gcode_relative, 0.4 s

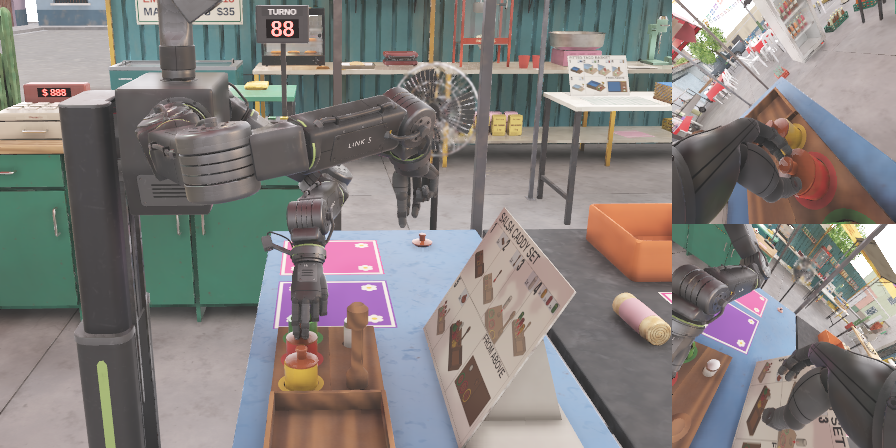R 451 -252 321, 0 0 -100, 34 94 0, 44, tips 13 11 104, 20 67 105, 5 68 105, -8 34 56, -17 33 50. L 276 -197 94, 0 0 -100, 1 100 0, 28, tips 12 -19 104, 20 -60 105, 5 -60 105, -9 -34 51, -18 -34 47. Base. Camera 294 -1385 670, 4 95 -31, 100 -4 0

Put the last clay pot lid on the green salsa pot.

T1 G91 G1 X0.0 Y0.0 Z0.0 A0.0 B0.0 C0.0 S44.5
T2 G91 G1 X0.0 Y1.7 Z25.6 A0.0 B0.0 C0.0 S28.4
T2 M100 (ring) 0.1 0.6 1.7
